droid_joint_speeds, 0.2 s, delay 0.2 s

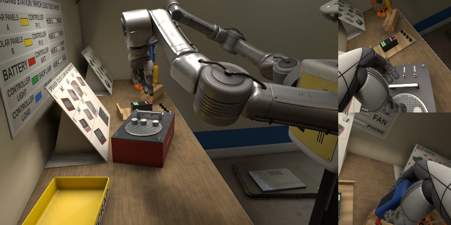R joints 70 93 -45 87 83 -80 32, 630 -618 1114, 1 3 -100, 95 -32 0, 35, tips 15 26 134, 24 77 135, 7 78 135, -12 77 131. L joints 95 16 -48 70 97 -87 0, 626 -161 1040, -20 12 -97, -19 97 16, 51, tips 13 -17 134, 25 -83 135, 7 -84 135, -11 -44 71. Torso joints 578. Base. Camera 615 645 1271, -7 -93 -36, -100 6 2

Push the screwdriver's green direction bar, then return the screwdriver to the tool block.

[-0.31, 0.07, -0.02, -0.05, 0.01, 0.34, -0.08, 0.80, 0.000, 0.000, 0.000, 0.000, 0.000, 0.000, 0.000, 0.000, 0.000, 0.000, 0.000, 0.000, 0.10, -0.22, -0.04, -0.26, -0.03, -0.11, -0.69, 0.63, 0.002, -0.012, 0.000, 0.000, 0.009, 0.000, 0.000, 0.015, 0.000, 0.000, 0.000, 0.000, 0.000, 0.000, 0.000, 0.00]
